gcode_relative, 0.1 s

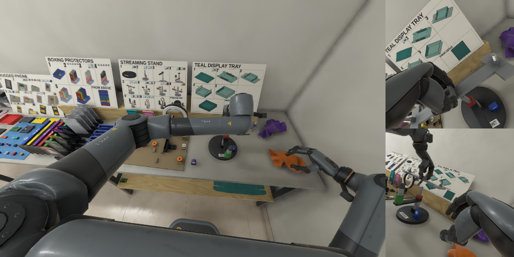R 430 -405 182, 32 49 -81, 82 28 49, 36, tips 17 20 124, 26 73 125, 6 73 125, -15 73 121. L 575 -132 237, -1 1 -100, -100 -2 1, 20, tips 16 -28 123, 25 -65 125, 6 -65 124, -14 -42 57. Head 6 50. Camera 127 6 709, 64 7 -77, 10 -99 0

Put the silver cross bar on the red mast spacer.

T1 G91 G1 X0.0 Y0.0 Z0.0 A0.0 B0.0 C0.0 S36.1
T2 G91 G1 X0.7 Y-2.3 Z-7.0 A0.0 B0.0 C0.0 S4.6
